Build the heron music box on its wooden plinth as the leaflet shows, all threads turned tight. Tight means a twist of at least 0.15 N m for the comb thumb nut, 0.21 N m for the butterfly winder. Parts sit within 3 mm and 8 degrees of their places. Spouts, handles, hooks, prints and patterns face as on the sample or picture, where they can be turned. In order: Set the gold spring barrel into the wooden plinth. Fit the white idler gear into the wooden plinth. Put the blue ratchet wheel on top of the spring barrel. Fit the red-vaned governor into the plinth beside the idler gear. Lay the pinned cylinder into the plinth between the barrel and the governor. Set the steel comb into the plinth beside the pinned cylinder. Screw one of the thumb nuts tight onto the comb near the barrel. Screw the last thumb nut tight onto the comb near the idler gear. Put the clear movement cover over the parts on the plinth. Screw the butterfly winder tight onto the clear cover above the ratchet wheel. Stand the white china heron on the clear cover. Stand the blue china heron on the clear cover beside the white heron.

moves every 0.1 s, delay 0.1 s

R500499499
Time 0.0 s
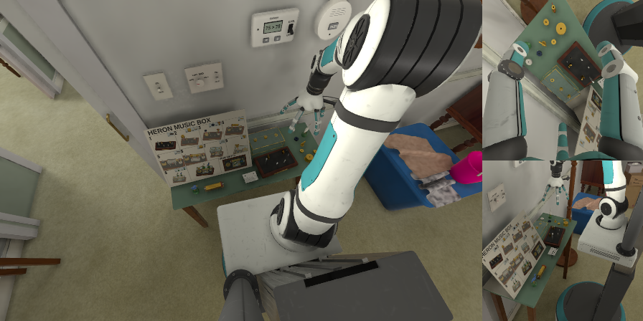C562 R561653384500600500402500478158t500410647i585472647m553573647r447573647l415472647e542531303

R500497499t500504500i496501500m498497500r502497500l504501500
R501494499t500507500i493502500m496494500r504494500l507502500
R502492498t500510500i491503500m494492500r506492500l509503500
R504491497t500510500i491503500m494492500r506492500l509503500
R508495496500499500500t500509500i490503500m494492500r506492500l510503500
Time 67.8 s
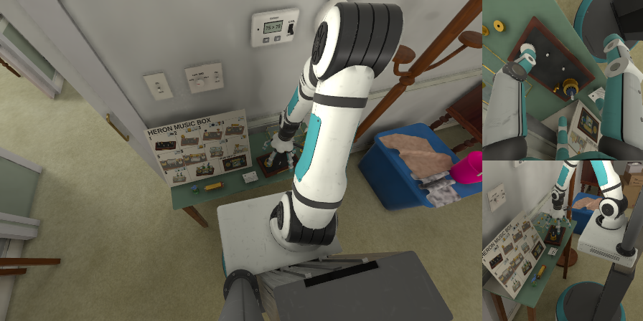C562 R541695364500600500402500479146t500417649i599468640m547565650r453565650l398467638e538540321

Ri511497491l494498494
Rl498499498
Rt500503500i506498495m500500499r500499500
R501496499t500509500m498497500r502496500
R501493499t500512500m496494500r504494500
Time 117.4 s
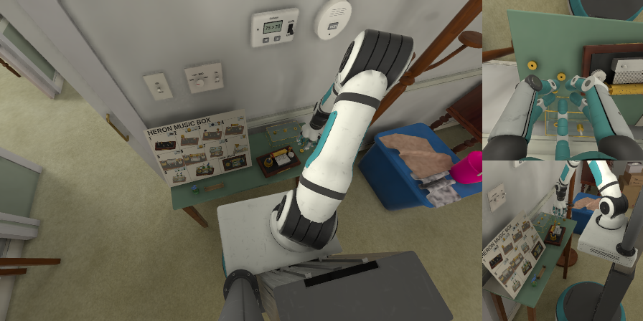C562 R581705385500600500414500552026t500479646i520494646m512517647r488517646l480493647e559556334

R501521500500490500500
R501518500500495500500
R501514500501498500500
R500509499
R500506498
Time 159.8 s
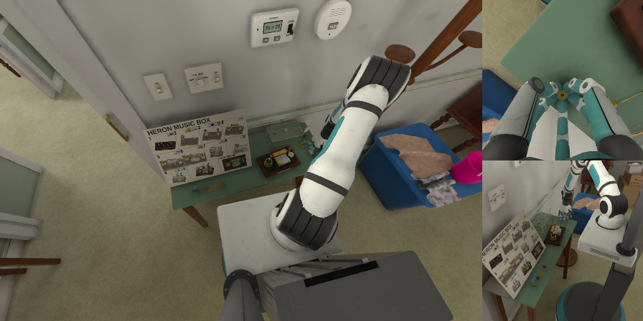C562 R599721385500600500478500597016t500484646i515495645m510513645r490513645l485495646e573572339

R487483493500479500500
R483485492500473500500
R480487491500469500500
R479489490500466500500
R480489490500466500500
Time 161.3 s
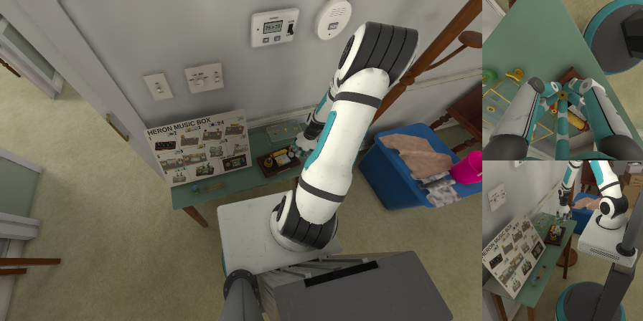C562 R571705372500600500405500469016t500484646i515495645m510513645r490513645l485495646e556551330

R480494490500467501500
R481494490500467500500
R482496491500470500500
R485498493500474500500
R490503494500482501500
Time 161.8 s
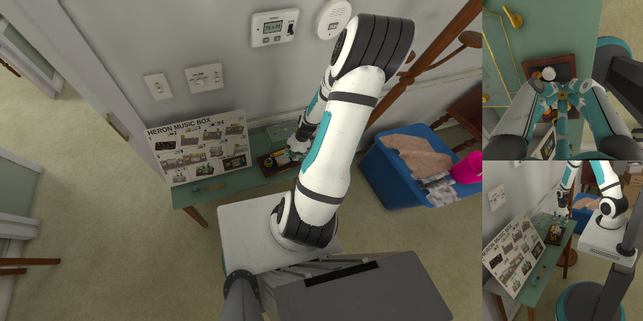C562 R560702367500600500441500419016t500484646i515495645m509513645r490513645l485494646e549546328

R494506496500490501500i490502495l510504494
R498506497500496500500
R500504499
R500502499501500500500
R500500499
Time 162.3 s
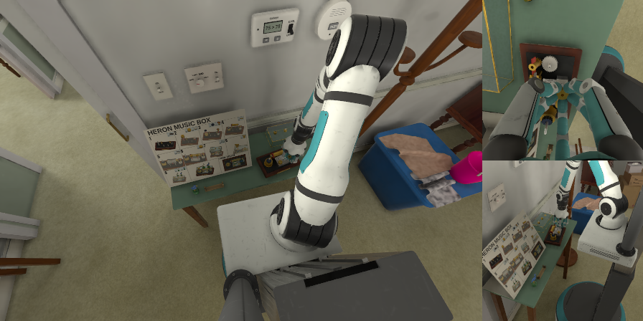C562 R557705366500600500457500410016t500484645i515495645m509513645r490513645l485494645e548547329

hold
hold
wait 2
Ri490501495m495492495r506493495
R501499500
hold
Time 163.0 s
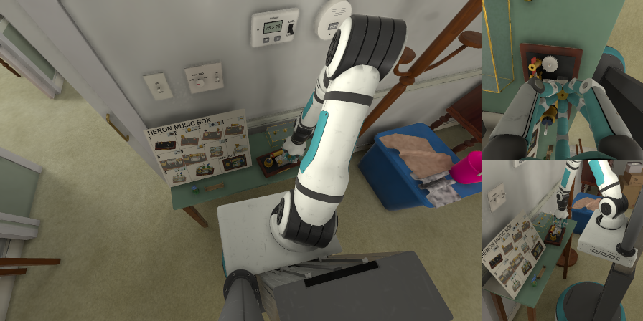C562 R557705366500600500457500410016t500484646i515495645m509513645r490513645l485494645e548548329

R501500499
hold
hold
R499501499t500507496i491503495m493493495r505493496
R499503499
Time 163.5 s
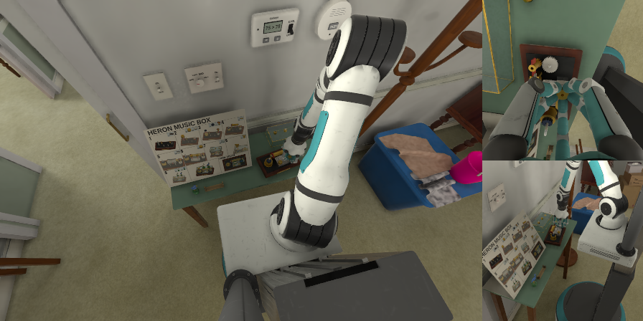C562 R557705366500600500457500410016t500484646i515494645m510512645r491513645l485495645e548548329

R499504499
R499504499
R500504499
R500504499
R500504500
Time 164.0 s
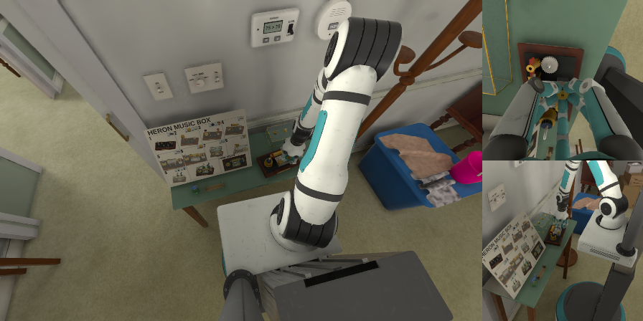C562 R557707366500600500457500410016t500484645i515495645m510513645r490514645l485495645e549549331

R500504500
R500504499
R500503499
hold
R500500499
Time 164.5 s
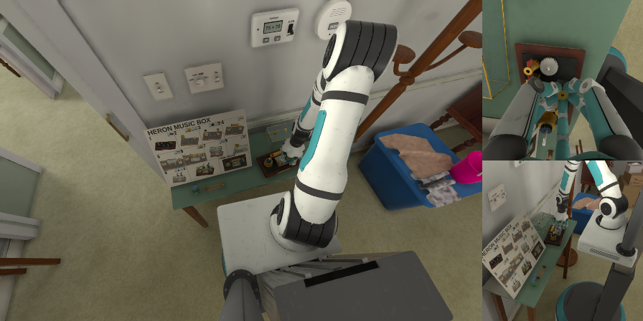C562 R557710366500600500457500410016t500484645i515495645m510513645r491513645l485495645e549551333

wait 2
R500499499t500506497i492503496m494494496r505493496l509502495
R500499499500503500500t500505498i493502497m495495497r504494497l508501496
R500499499500522500500t500504498i494502497m495496497r503495497l506501497
R500499499500542500500t500503499i495501498m496497498r502496498l505500498
R500499499500551500500i496501498
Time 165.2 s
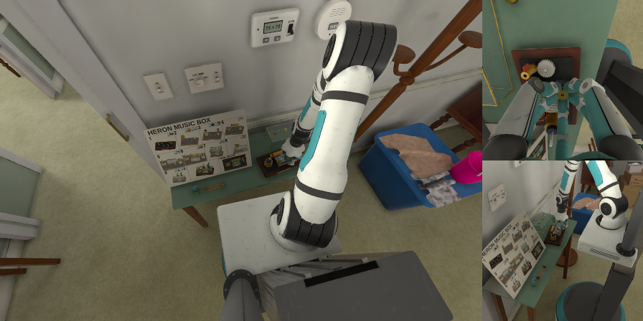C562 R557710366500600500438500422017t500483646i515495646m510513646r490514646l485495645e549551333

R500499499500553500500m496498498r502497499l505500498
R500500499500553500500m497498498
R500500499500553500500
R500499499500553500500i497501498l504501498
R500499499500553500500
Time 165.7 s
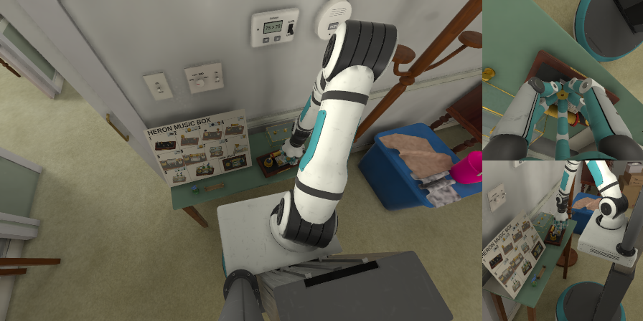C562 R557710366500600500400500498018t500483646i515495646m510513646r490514646l484494646e549551333

R500500499500553500500t500503499r502497498
R500500500500553500500
R500499500500554500500
R501499499500554500500t500503498
R501499499500553500500
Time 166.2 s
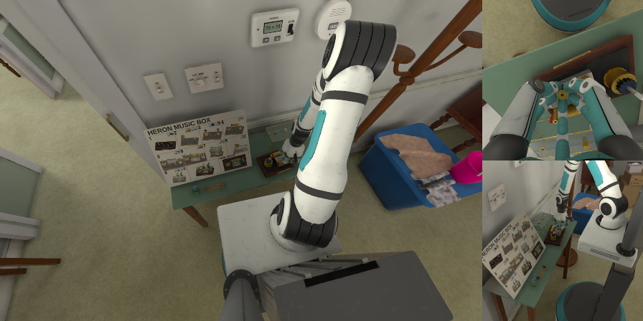C562 R557710366500600500453500588018t500483646i516494645m510513646r490514646l484494646e549551333

R500499499500553500500
R500499499500553500500
R500499499501553500500
R501499499501553500500
R501499499500553500500
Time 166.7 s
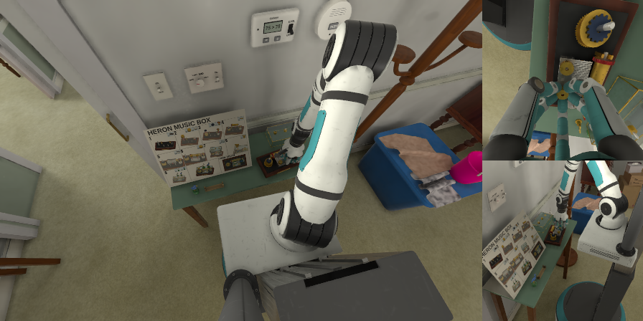C562 R557710366500600500548500588018t500483646i516495645m510514646r490514646l484494646e549551333

R500499499500553501500
R500499499500553500500
R501499499500553500500
R500499499500553500500
R500499499500554500500
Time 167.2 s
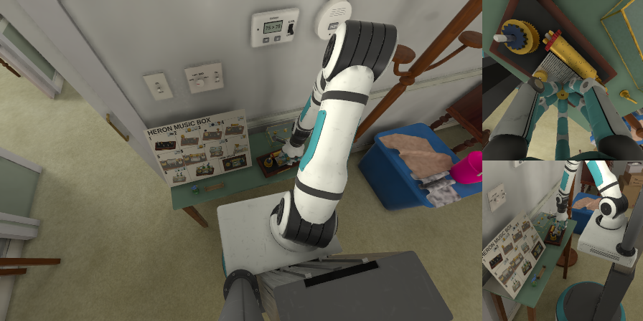C562 R557710366500600500600500508018t500483646i516494645m510514646r490514646l484494646e549551333

R500499499500553500500
R500499499500553500500
R500499499500553500500
R500499499500553500500
R500499499500553500500
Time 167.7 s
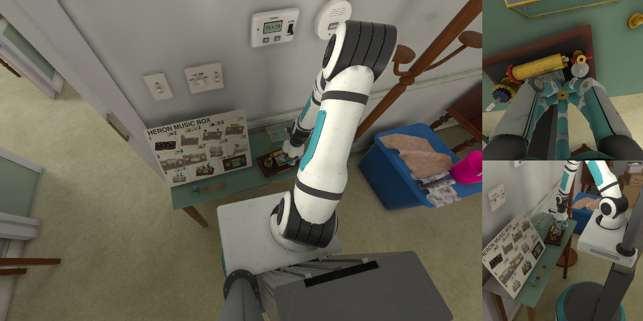C562 R557710366500600500561500420018t500483646i516494645m510514646r490514646l484494646e549551333

R500499499500553500500
R500499499500540500500
R500499499500518500500
hold
Ri497502499
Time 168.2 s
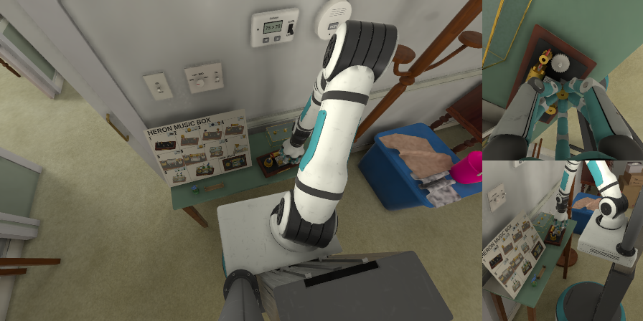C562 R557710366499600500499500400018t500483646i516494645m510514646r490514646l484494646e549551333

Rm497498499
R500499499500500499500t500501499i499501499m499499499r501499499l502500499
R500498499t500499500i500499500m500500499r500501500l499500500
Rm500501500
R500498499t500499500i501500500m500501500r499501500
R500498499500487501500t500499500i501500500m501501500l499500500
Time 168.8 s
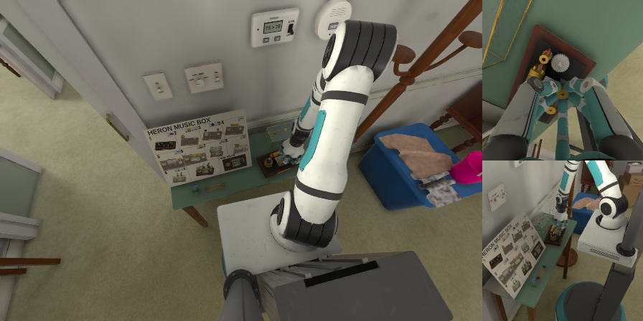C562 R557710366500600500499500400020t500482646i517494646m511514646r490515646l483494646e549551333

R500498499500465501500t500499500i502500500m501501500r499501500l498499500
R501499499501451500500t500499500i501499499m501501500r499501500
R501500499501447500500
R500500499500447500500t500499500i501500500m501501500r499501500l498500500
R500499500500447500500t500498500i502500501m501502500
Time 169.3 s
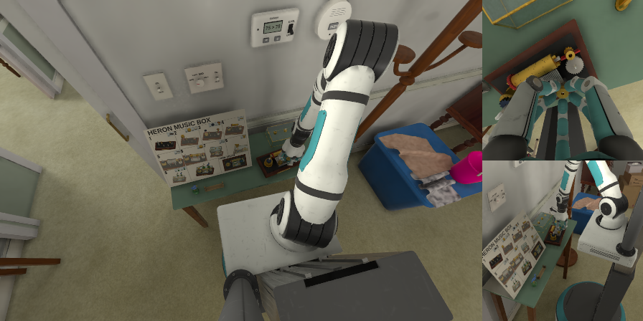C562 R557710366500600500559500419023t500480646i518494645m512516646r489516646l481493646e549551332

R500499500500447500500m501502501r499501501
R500499499500447500500t500499501
R500499499500447500500l499500501
R501499499500447500500
R501499499500447500500
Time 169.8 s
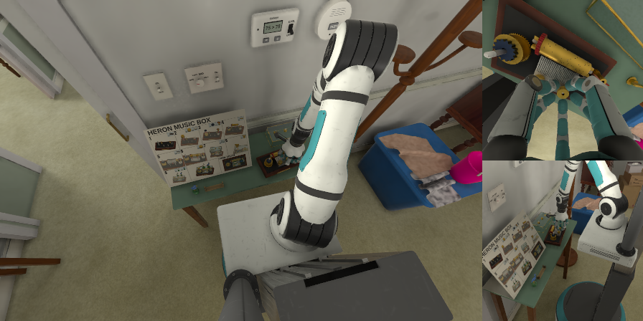C562 R556709366500600500600500505027t500479647i520494646m513518647r488517647l480494646e549551332

R500500499500447500500
R500500499500447500500
R500499499500447500500
R500499500500447500500
R500499500500447500500
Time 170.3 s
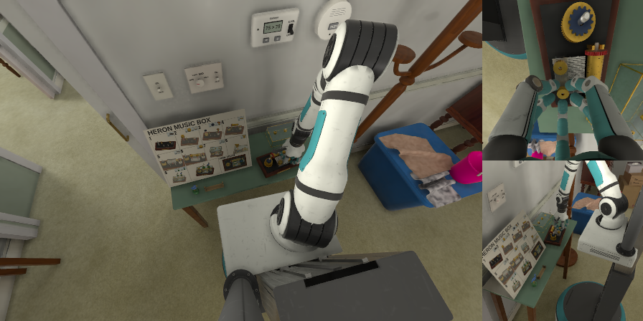C562 R557710366500600500558500581027t500479647i520494646m513518647r488517647l479493647e549551332

R500499499500447500500
R501499499500447500500
R501500499500447500500
R500500499500447500500
R500499499500447500500
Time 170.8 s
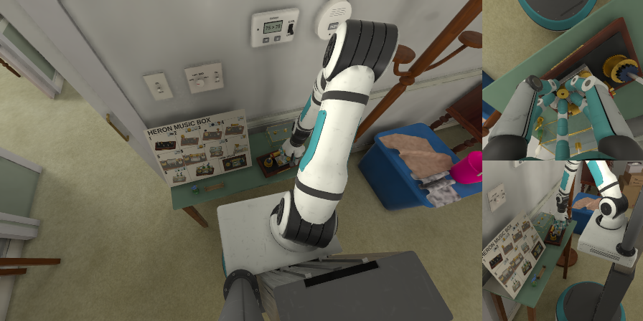C562 R557710366500600500455500589027t500479647i520494646m513518647r488517647l479493647e549551333

R500499499500447500500
R500499499500447500500
R500499499500447500500
R500499500500447500500
R501499499500447500500
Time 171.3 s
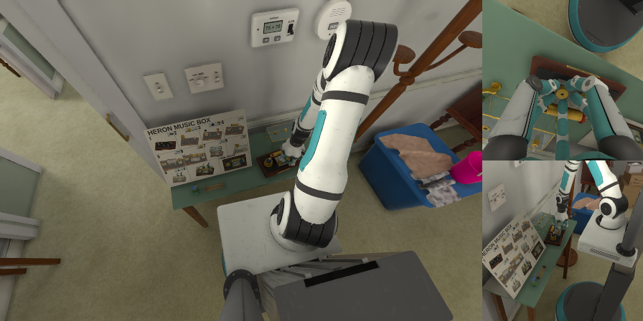C562 R557709366500600500402500521027t500479647i520494646m513518647r488517647l479493647e549551332

R501500499500447500500
R500500499500447500500
R500499499500447500500
R500499499500453500500t500503500i499500501m498498500r502497500l503501500
R500500499501473500500t500505500i496501501m497496500r503496500l506502500
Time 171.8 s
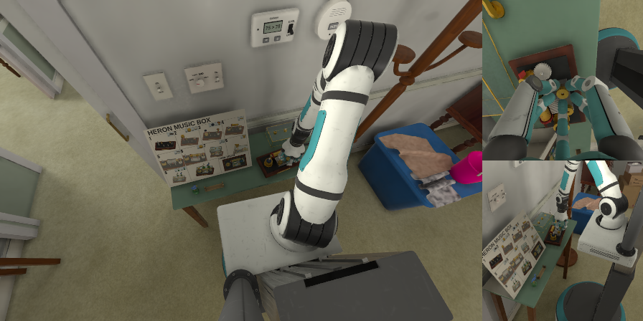C562 R557710366500600500437500423027t500479647i520494646m513518647r488517647l479493647e549551333

R500501499m497496500
R501501499500499500500t500503499i496501498m498496498r503496498l504501498
R501501499500507500500t500501499i498501499m499498499r501499499l501500499
R500501499500527500500t500502500m499499500l501500500
R500500499500545500500t500502500r501499500l502500500
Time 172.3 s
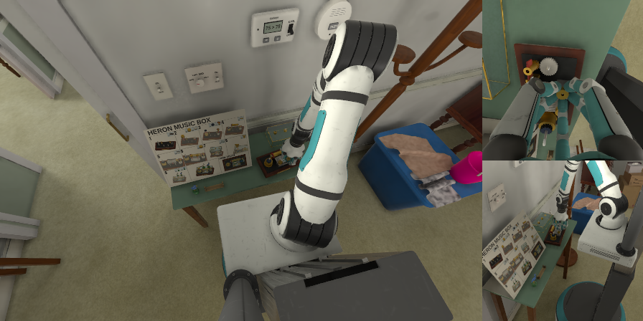C562 R557710366500600500454500411018t500483647i517494646m510514646r490514647l483495647e549551333

R500500499500552500500t500504498i496501498m498497498r502496498l505501498
R500499499500553500500m497496497r503495498l506501497
R500499499500553500500t500503498i497501498m498497498r502496498l504501497
R500499499500553500500t500504498i496502498m497497498r502496498l505501497
R501499499500553500500
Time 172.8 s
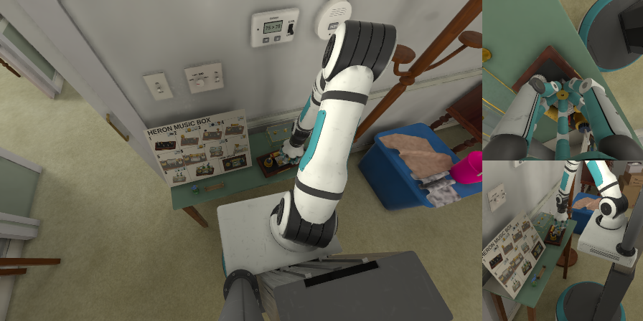C562 R557710366500600500404500473018t500483647i516494646m510513646r491514647l484495647e549551333

R501499499500553500500m496497498r502495498
R500499499500553500500r502495497
R500499499500553500500
R500499499500553500500
R500499499500553500500
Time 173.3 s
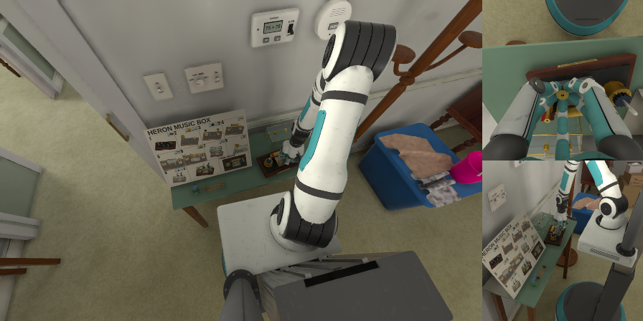C562 R557710366500600500432500573017t500483647i516495646m510514646r490514646l484495646e549551333

R500499499500553500500
R501499499500554500500
R501499499501554500500
R500499499501553500500
R500499499500553500500
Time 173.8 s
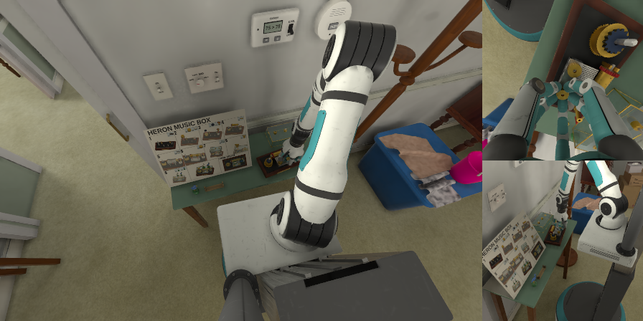C562 R557710366500600500515500599017t500483647i516495646m510514646r490514646l484495646e549551333

R500499499500553500500
R500499499500553500500
R500499499500553500500
R500499499500553500500
R500499499500553500500
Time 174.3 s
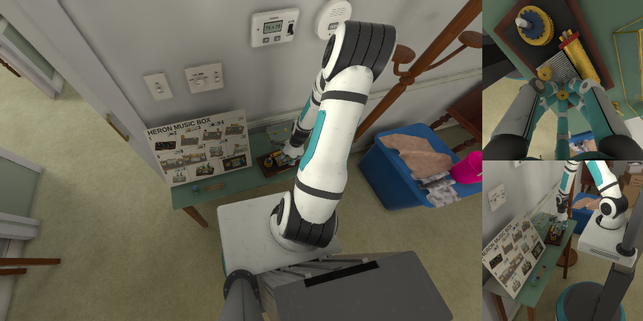C562 R557710366500600500595500532017t500483647i516495646m510514646r490514646l484495646e549551333

R500499499500553500500
R500499499501553500500
R500499499501553500500m496496497r503496498l505500498
R500498499500553500500
R500498499500554500500
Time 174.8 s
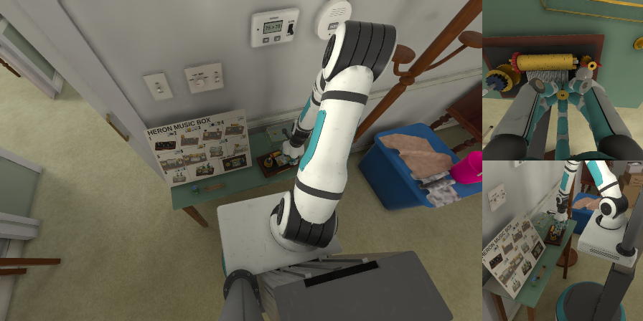C562 R557710366500600500579500438017t500483647i516495646m510514646r491514646l484495646e549551333

R500499499500554500500
R500499499500552500500
R500499499500535500500
R500498499500514500500
Rt500503498i497502498m497496497r501496498l504500498
